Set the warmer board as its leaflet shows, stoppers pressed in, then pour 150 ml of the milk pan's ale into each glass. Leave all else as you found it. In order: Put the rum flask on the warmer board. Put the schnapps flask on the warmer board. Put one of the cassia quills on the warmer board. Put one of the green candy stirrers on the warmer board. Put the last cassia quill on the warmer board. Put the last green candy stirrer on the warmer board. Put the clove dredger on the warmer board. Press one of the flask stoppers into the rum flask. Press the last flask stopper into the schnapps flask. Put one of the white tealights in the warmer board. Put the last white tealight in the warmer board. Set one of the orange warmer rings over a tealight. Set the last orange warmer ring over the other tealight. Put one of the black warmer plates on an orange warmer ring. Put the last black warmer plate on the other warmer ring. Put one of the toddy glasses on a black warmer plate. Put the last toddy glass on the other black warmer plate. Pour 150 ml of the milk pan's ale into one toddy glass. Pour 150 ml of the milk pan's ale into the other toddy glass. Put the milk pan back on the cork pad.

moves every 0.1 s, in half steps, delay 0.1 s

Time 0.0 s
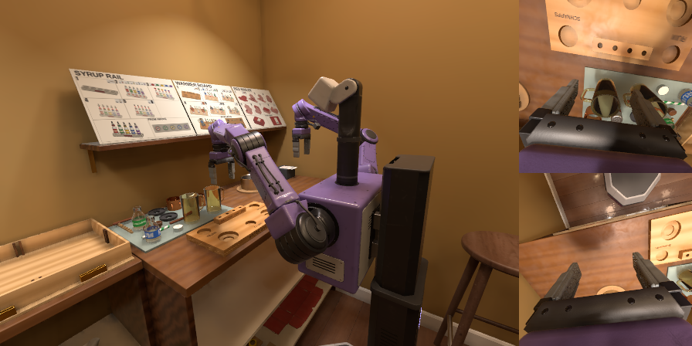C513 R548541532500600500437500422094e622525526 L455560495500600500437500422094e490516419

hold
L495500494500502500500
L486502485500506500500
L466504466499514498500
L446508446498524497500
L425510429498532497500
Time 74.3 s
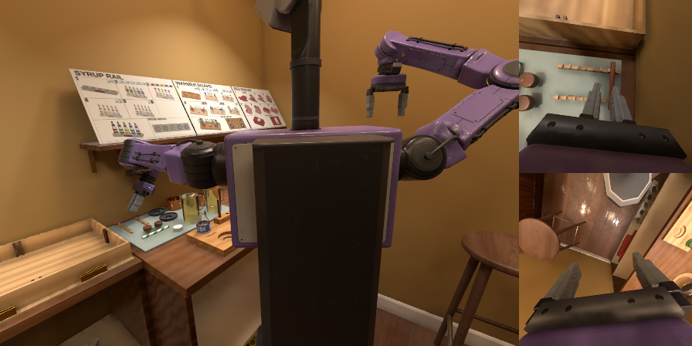C513 R607498457500600500400500507094e646482393 L355586483462581456424500566021e402518431

hold
hold
hold
hold
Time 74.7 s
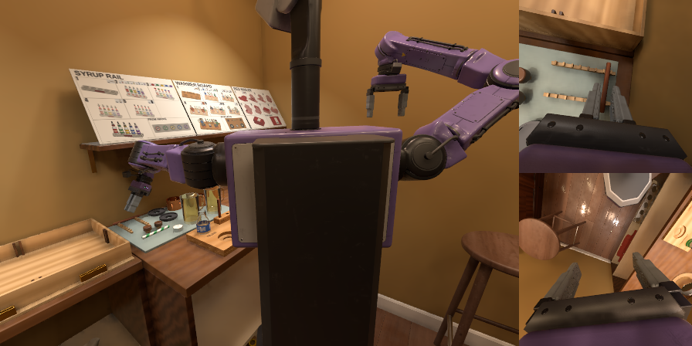C513 R607498457500600500400500507094e646482393 L352586484465582455421500562021e405520435

L498510496
L493520492
L490536487
L488546486500502500500
L490544487
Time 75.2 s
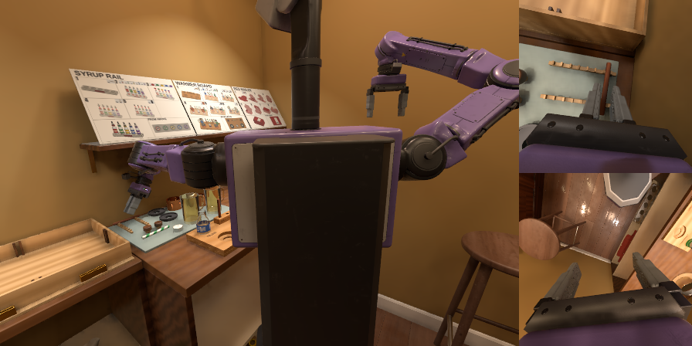C513 R607498457500600500400500507094e646482393 L351589483465582455421500562021e405521435

L492532491
L497518495
hold
hold
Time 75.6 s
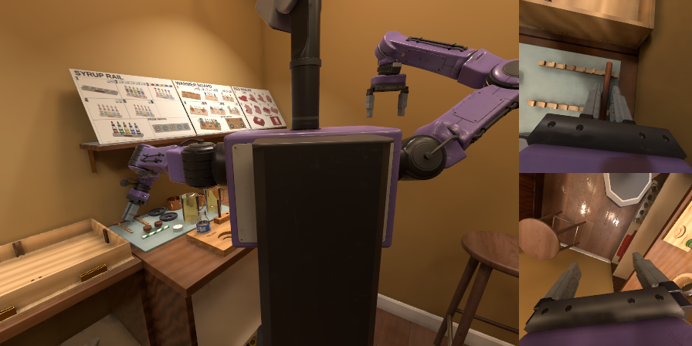C513 R607497457500600500400500507094e646482393 L350595481464582455422500562021e405524435

L498500499500500500479
hold
L500500500
hold
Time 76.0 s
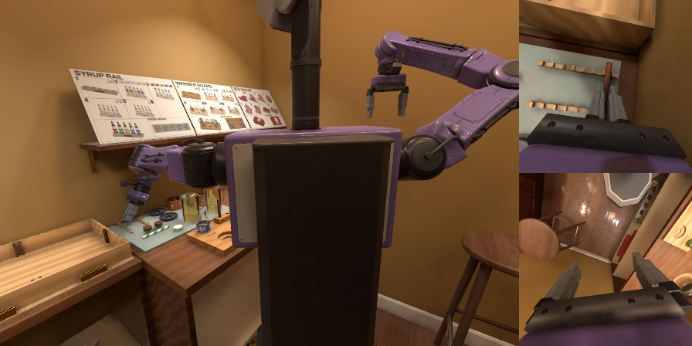C513 R607498457500600500400500507094e646482393 L349596481464582455422500562010e405524435

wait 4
L502500501
hold
hold
hold
L500492500500504500500
L504484501499510502500
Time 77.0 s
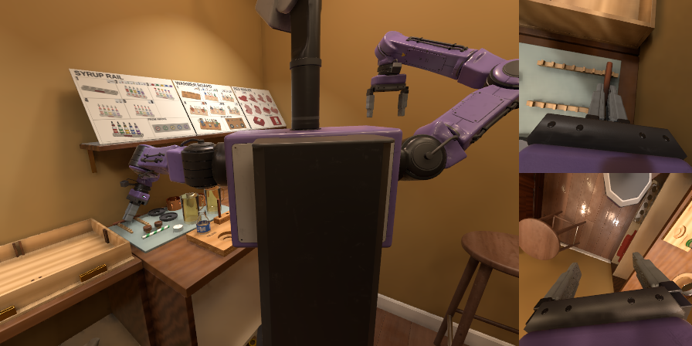C513 R607498457500600500400500507094e646482393 L349596481464582455422500562010e406524435

L520472503498522503500
L541462506498532503500
L564456512498540503500e461472436
L583454517498544499500
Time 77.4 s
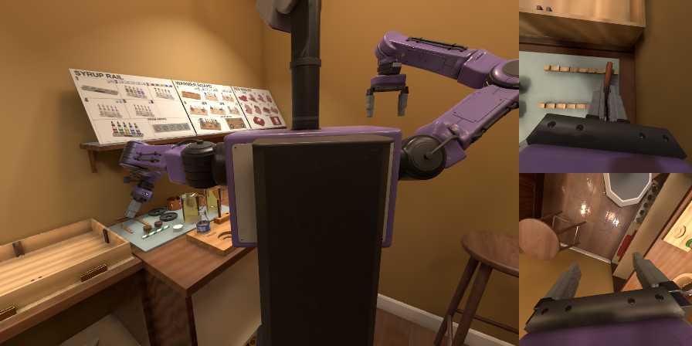C513 R607498457500600500400500507094e646482393 L353591482457581460431499572010e402520430

L596454520500548497500
L604454520501548496500
L608456518503546492500
L609456520503546490500
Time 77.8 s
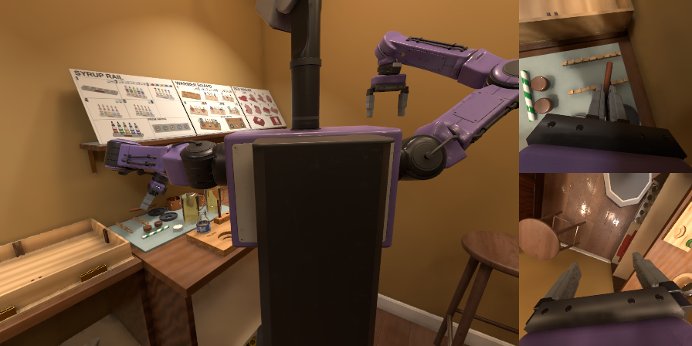C513 R607498457500600500400500507094e646481393 L370583485448581473453499588010e396517420

L610454518504546485500
L609454517504544482500
L609454514504542478500
L607454513504542475500
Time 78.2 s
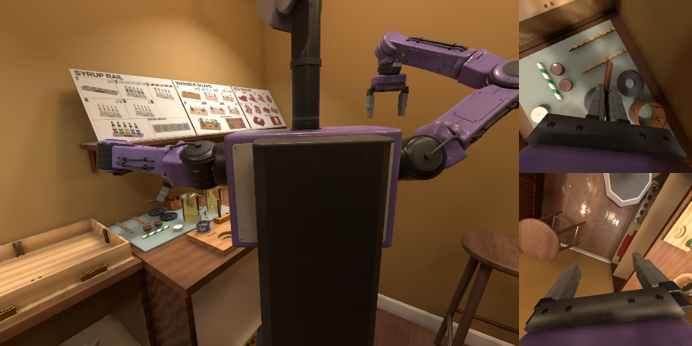C513 R607498457500600500400500507094e646481393 L388576488450586489478500598010e394516414

L605456509501540473500
L603456507499540472500
L602460503499538469500
L601464501497536468500
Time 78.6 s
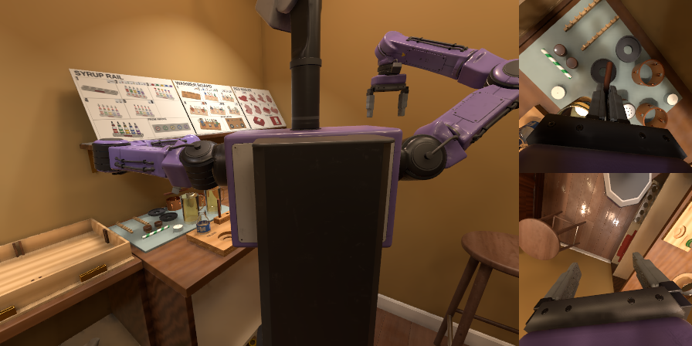C513 R607498457500600500400500507094e646482393 L406568490462593501502500600010e393515412

L601468498494536465500
L601472495493534464500
L597476492493534464500e504496511
L596480491490532464500
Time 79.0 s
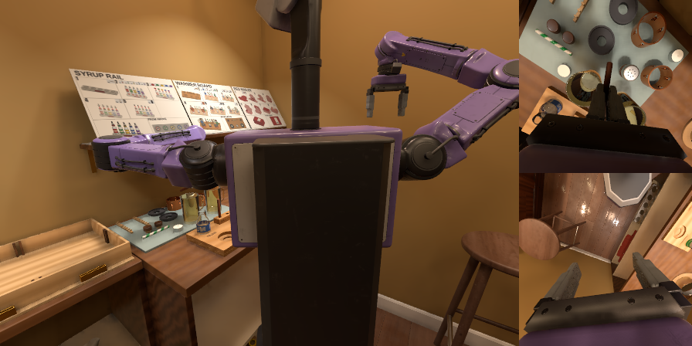C513 R607498457500600500400500507094e646482393 L422563489481598504522500598010e394513412

L594486487487532465500
L592492486486532463500
L590496486484532462500
L587500487483532464500
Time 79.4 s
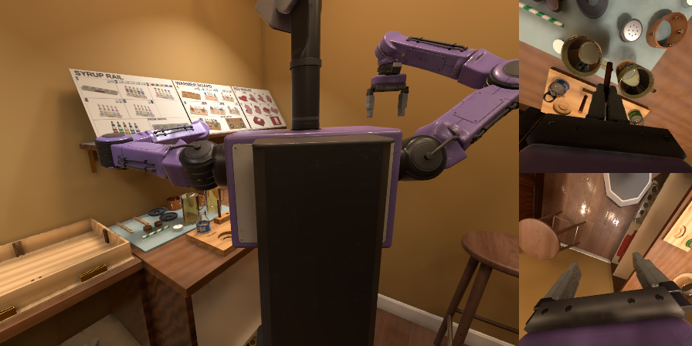C513 R607498457500600500400500507094e645482393 L438560487502600499540500592010e395512415

L583504491482530465500
L579510496480530467500
L576512501479530466500
L570516504477530467500
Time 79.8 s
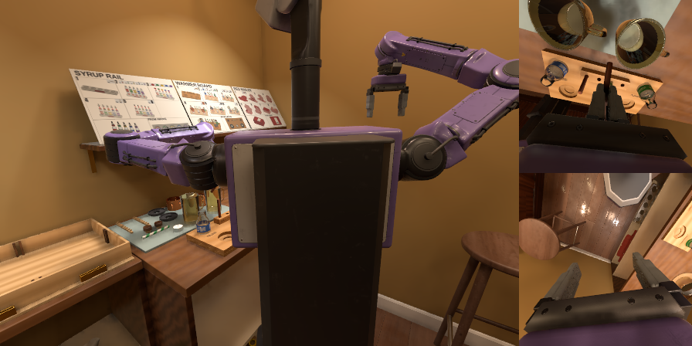C513 R607497457500600500400500507094e645482393 L452561485520597486556501583010e397510420

L567518509476530469500e533504559
L561522513477530471500
L557524514475532473500
L553526516475532473500
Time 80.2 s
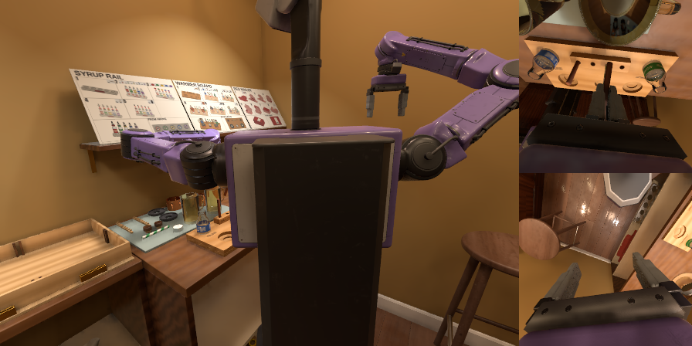C513 R607497457500600500400500507094e645482393 L463564487532589468570501571010e403510430

L546528516473530476500
L539530515472530478500
L531530512470530479500
L524530509470530479500
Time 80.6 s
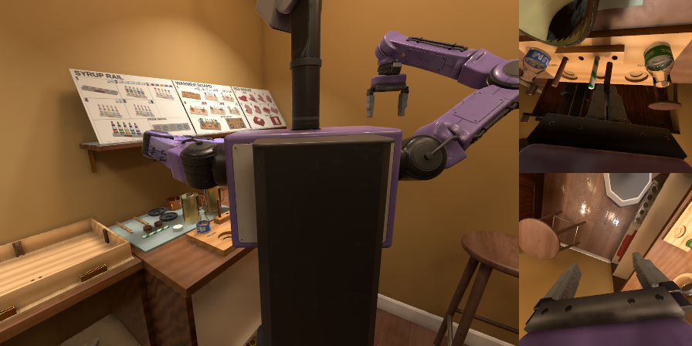C513 R607498457500600500400500507094e646482393 L470569489536577448582501557010e413512442

L515526504469530481500
L507522501471526482500
L501514498477522487500
L500508497483514492500
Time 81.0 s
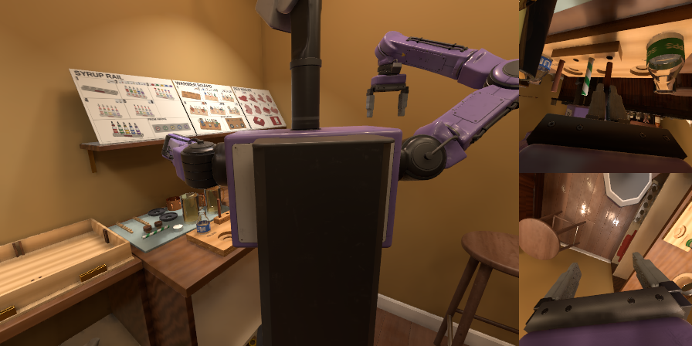C513 R607498457500600500400500507094e645482393 L473573490533562429590500543010e425516452

hold
hold
L498502499500502500500
hold
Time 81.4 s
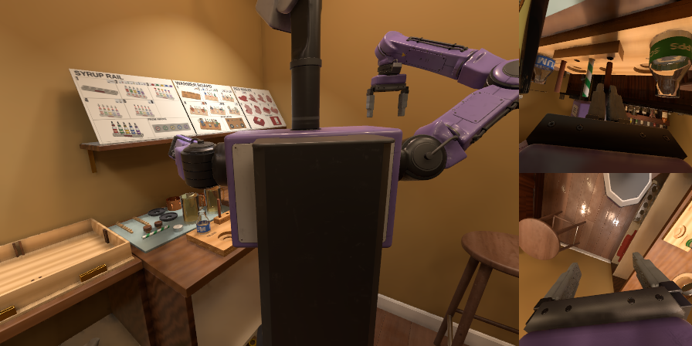C513 R607498457500600500400500507094e646482393 L473574490531558424592500538010e430518455

L500500500
hold
L500500500
L500502500499498502500
L500506500
L500510500
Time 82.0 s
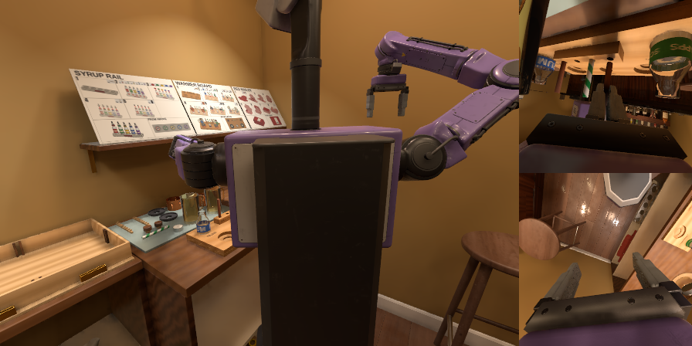C513 R607498457500600500400500507094e646482393 L473574490531558424592500538010e430518455

L500512500
L500512500
L500512500
L500514500
